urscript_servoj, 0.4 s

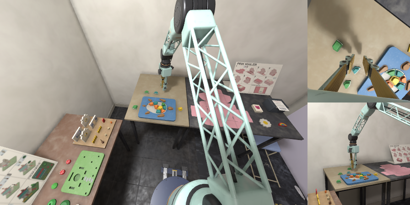R joints -15 59 79 0 44 80, 919 237 830, -3 0 -100, -91 -41 3, 37. Torso joints 156. Base. Camera 57 221 1582, 65 9 -76, 14 -99 0
servoj([-0.2587, 1.0235, 1.3743, 0.0068, 0.7715, 1.3996])
rq_move(201)
set_torso([0.156])
set_base([0.000, 0.000, 0.0000])

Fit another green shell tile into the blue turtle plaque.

servoj([-0.2445, 1.1553, 1.0639, -0.0016, 0.9201, 1.8588])
set_base([0.000, 0.000, -0.0001])
